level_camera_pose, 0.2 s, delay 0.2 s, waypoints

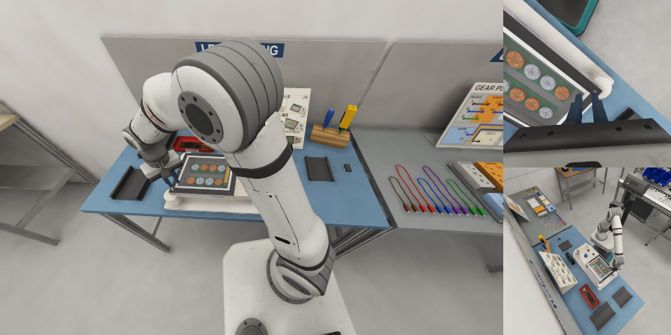R -291 517 351, 0 100 0, -74 0 -67, 16. Base. Head -8 51. Camera 641, 0 78 63, 100 0 0
R427629338500600500426500433016 B500500500 E500500

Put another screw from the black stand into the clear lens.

R451628352500600502426501433016 B501500500
